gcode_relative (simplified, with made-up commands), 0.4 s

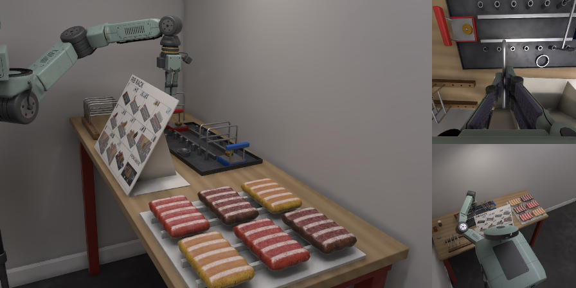R 748 31 183, -1 0 -100, 9 -100 0, 4. Base. Camera 275 -1334 505, 42 84 -34, 90 -43 5

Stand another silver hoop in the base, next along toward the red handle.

G91 G1 X66.0 Y-68.9 Z-16.5 A0.2 B0.1 C0.8 S0.0
